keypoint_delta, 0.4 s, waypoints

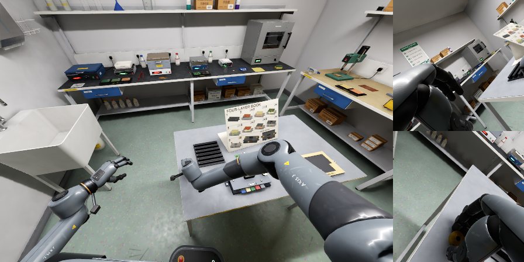R -63 734 392, 0 100 0, -22 0 98, 25, tips 17 25 123, 25 66 124, 6 67 124, -13 41 66. L -342 579 323, 30 77 57, -35 64 -68, 46, tips 17 -15 123, 26 -78 125, 6 -78 125, -13 -40 67. Base. Head 3 45. Camera 750, 0 70 71, 100 0 0

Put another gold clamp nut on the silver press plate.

R500500500496500519504500481t501514497i499491498m500492498r500500499 L500500500499503497502497503t500500500i500500500m500500500r500499500 B500500500 E499500
